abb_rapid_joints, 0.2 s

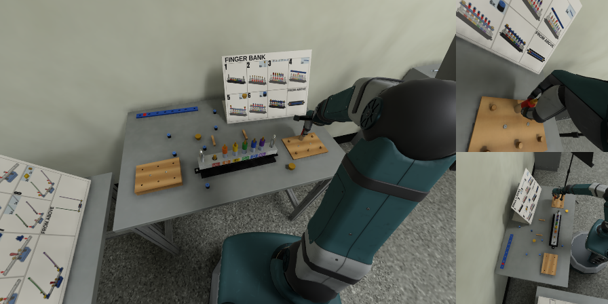R joints 14 17 115 12 0, 585 -116 861, 0 0 -100, 97 -24 0, 8, tips 15 29 124, 15 62 126, 6 43 74. Torso joints 480. Base. Head 5 53. Camera 14 179 1424, 61 5 -79, 8 -100 0
MoveAbsJ [14.1,17.1,114.6,11.6,0.0], vmax, fine, tool0;
g_MoveTo 8.4;
Set_thumb [15.0,29.5,124.0];
Set_index [15.2,62.4,125.6];
Set_middle [6.3,43.3,74.0];
Set_torso [480.4];
Set_base [0.0,0.0,0.0];
Set_head [4.5,52.6];

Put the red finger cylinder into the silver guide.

g_MoveTo 5.2;
Set_thumb [15.0,30.5,124.0];
Set_index [15.2,59.4,124.6];
Set_middle [6.2,43.5,73.5];
